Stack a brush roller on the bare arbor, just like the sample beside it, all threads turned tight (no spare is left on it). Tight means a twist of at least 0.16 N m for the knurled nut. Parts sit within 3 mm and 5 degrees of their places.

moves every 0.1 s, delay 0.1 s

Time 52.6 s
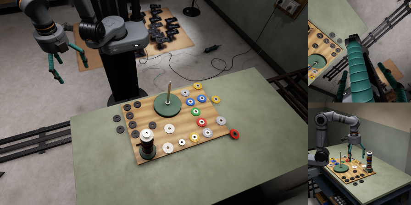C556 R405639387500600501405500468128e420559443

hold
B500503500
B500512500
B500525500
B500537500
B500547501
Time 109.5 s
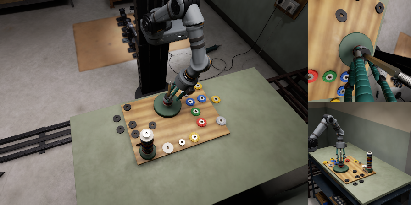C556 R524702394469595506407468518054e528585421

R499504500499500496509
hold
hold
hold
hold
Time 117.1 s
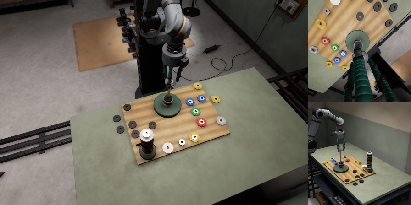C556 R519666395500600500403500474057e501565444

R500505500
R499505500
R500505500
R500504500
hold
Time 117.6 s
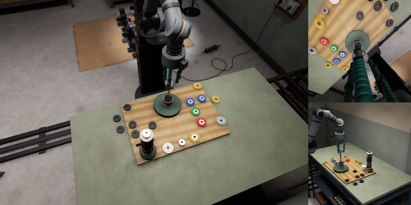C556 R519669395500600500403500475057e502565443

hold
hold
R500508500
R500519500e499507492
R500530500
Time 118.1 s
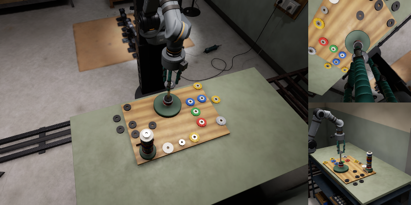C556 R519673395499600500403500474057e502566441

R500536499
R500539500
R500539500
R500534499
R500527499
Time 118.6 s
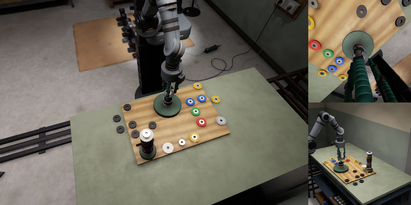C556 R519693395500600501403500474057e505574430

R500518500
R500511500500500500510
R500505499
hold
hold
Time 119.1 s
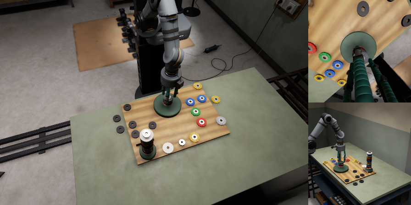C556 R519699395500600500403500474067e506577427

R500500501
hold
hold
R500486500
R500472500500501500500
R500459500500502500500
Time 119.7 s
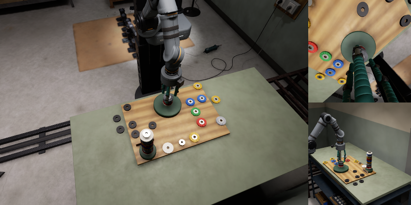C556 R519693395500600500403500475067e505574431

R500452501500503500489
R499449499500504500500
R497453496501505500500
R489478483501506500500
R480506470501506500500
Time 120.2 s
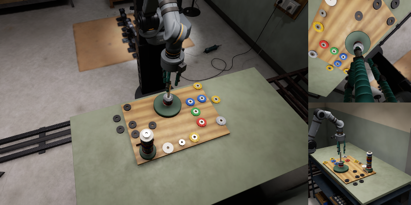C556 R516671390500600500401500484056e501567440

R476527465501507500500
R478536466500507500500
R480538469499506501500
R480539471499506501500
R480540471499506500500
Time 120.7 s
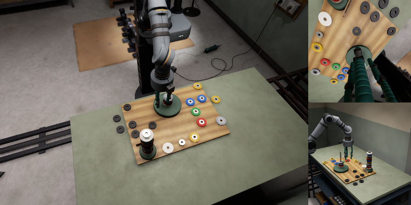C556 R505689375500600502400500495056e498580421

R481541471498505500500
R483540473498504500500
R486537478499503500500
R491529485
R495522492498501500500
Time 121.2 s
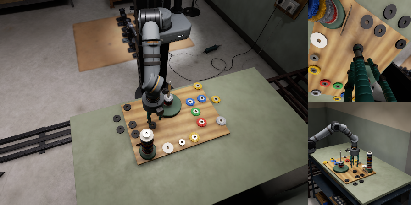C556 R497709362500600502400500501056e495597407

R498511496
R499503499
hold
hold
R500511500
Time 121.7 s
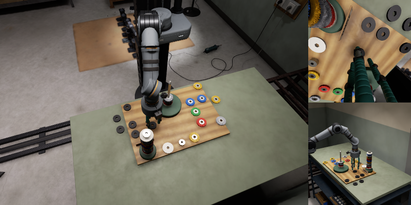C556 R496712361500600500400500502056e494599406

R501521501
R501521501
R501515500500500501484
R500508500e499509500
R500503500e498504502
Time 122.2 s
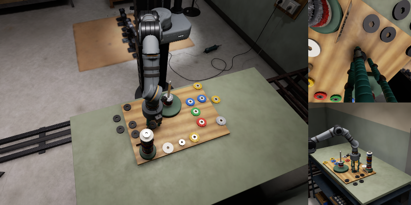C556 R496720362499600500400499502048e495605404

hold
hold
hold
R500501500500500500494
hold
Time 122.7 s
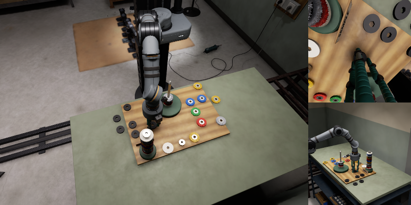C556 R496720362500600500400500502045e494605404

hold
R500490500
R500479501
R502465504500499500500
R505457507500498500500
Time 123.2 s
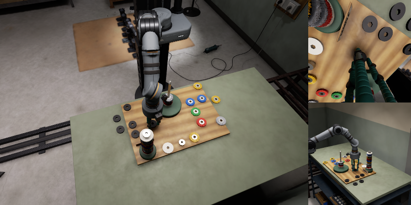C556 R497709362500600499400500501044e494599407

R507452509500497500500
R507451511501496500500
R508451513502496500500
R509452514502496500500
R512453516501495500500
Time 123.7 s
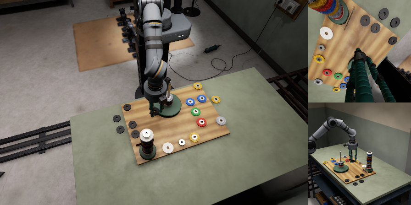C556 R501685368500600499400500495044e496581419

R513455519501495500500
R516457523501495500500
R518460527501495500500
R521465531501495500500
R523472535502496500500
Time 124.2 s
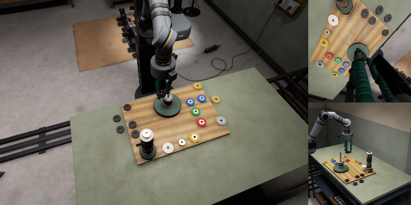C556 R511661383500600499401500485044e498568436

R524483535502497500500
R522493532501497500500
R515505522
R508512511
R503510503
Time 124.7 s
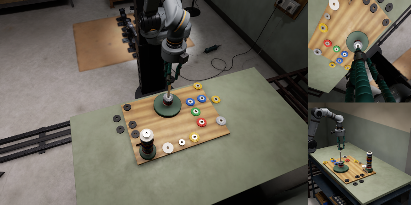C556 R519661395500600499402500481044e501563446

hold
hold
hold
R500501500
R500502500
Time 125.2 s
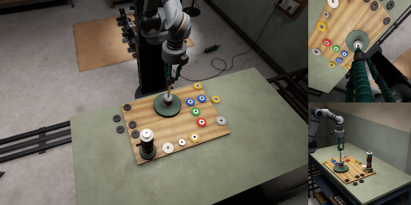C556 R519662395500600500402500481044e501564446

R500503500
R500505500
R500506500
R500505500
R500505501
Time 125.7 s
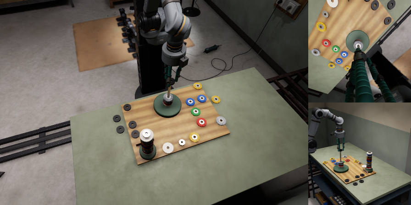C556 R519664395500600500402500481044e501564445

R500506501
R500506500
R500505499
R500505500
R499506500
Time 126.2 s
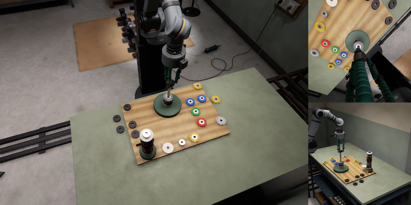C556 R519667395500600500402500481044e502565444

R500505500
hold
R500500500
hold
hold
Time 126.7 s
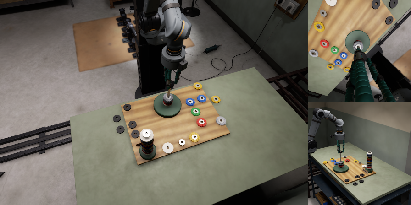C556 R519669395500600500402500481044e502565443

R500512500
R500525500
R500537499e503513481
R500543499
R500543499
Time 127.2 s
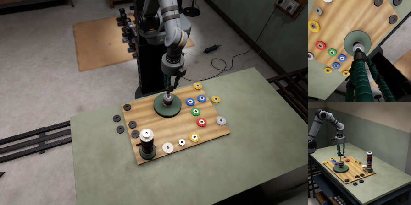C556 R519684395499600501402500481044e504570435

R500537500
R500526500
R500516499500500500511
R500507500
R500502500
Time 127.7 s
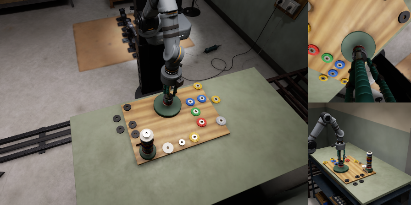C556 R519697395500600500402500481056e506575428

hold
hold
hold
R500486500
R500470500500500500511
R500456501
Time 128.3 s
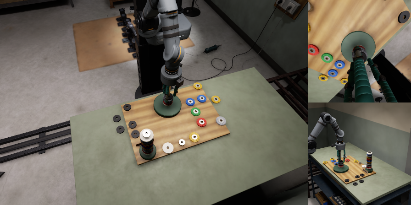C556 R519690395500600500402500481056e505572432

R502450501
R510452502501501500500
R520462504
R534488506
R545513508
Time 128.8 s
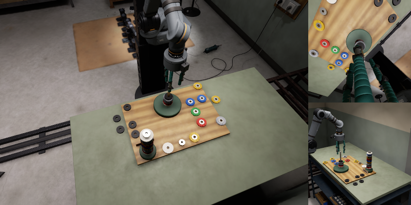C556 R525670396500600499402500482067e506566442

R549527509
R547531509500501500500
R545532509
R545532509
R545532508
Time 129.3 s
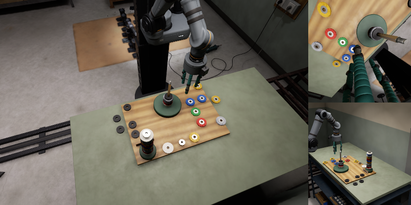C556 R550685400499600500401499483067e526572435

R545532508
R545531508500501499500e537524492
R546531509
R546531509
R547530508499500499500
